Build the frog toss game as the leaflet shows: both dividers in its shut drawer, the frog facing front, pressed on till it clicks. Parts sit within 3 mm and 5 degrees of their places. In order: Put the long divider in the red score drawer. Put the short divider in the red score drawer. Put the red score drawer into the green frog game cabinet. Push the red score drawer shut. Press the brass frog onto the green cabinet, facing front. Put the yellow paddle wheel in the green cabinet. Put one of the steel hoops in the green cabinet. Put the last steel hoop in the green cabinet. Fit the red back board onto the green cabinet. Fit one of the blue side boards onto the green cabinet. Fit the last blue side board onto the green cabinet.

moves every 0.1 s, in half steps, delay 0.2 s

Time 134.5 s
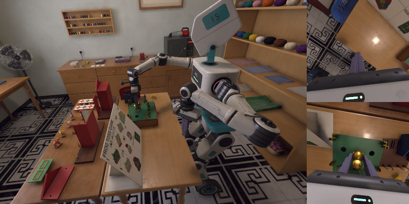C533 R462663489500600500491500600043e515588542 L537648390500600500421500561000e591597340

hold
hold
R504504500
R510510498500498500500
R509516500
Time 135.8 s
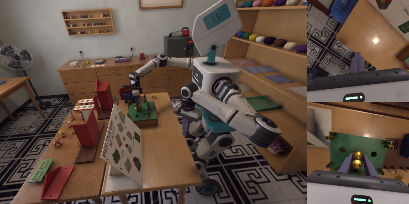C533 R463667488499600500490500599043e514590543 L538647390500600500421500561000e591597340

hold
R501532503
R502518501
R502504501
R502494501
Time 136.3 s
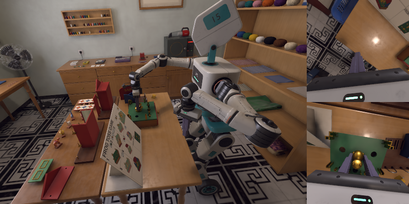C533 R463667488499600500490500599043e514590543 L537648390500600500421500561000e591597340

R500492500
hold
hold
hold
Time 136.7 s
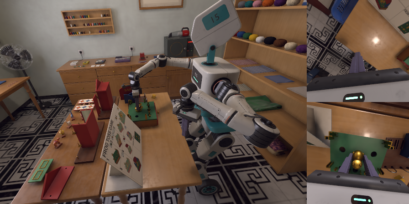C533 R463667488500600500490500599043e514590543 L537647390500600500421500561000e590597340

hold
R502494501
R502500501500500500511
hold
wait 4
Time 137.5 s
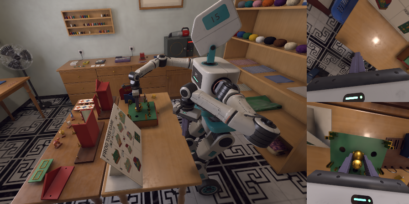C533 R463667488500600500490500599052e514590543 L537647390500600500421500561000e590597340

R500502500
hold
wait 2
R500472500
R500444500
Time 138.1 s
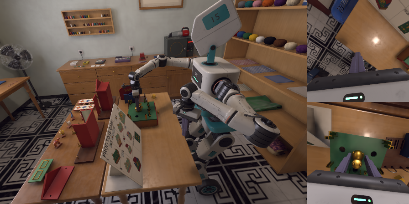C533 R463667489500600500490500599054e514590543 L537647390500600500421500561000e590597340

R502424505
R507422517500504500497
R520448553500514500500
R534480589500524500500
